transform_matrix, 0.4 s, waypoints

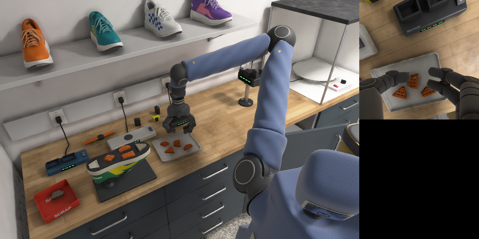R 254 -721 835, 1 0 -100, -99 11 -1, 36, tips 0 -30 159, 15 29 161, -15 29 160. Base. Camera 415 305 1680, -13 -79 -59, -98 19 -4
matrix: -0.108 -0.994 0.007 0.254 -0.994 0.108 -0.002 -0.721 0.001 -0.007 -1.000 0.835; gripper: 0.036; thumb: 0.000 -0.030 0.159; index: 0.015 0.029 0.161; middle: -0.015 0.029 0.160
base: 0.000 0.000 0.000

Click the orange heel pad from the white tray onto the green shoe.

matrix: -0.108 -0.994 0.007 0.276 -0.994 0.108 -0.001 -0.681 0.000 -0.007 -1.000 0.837; thumb: 0.000 -0.031 0.159
base: 0.000 0.000 0.001
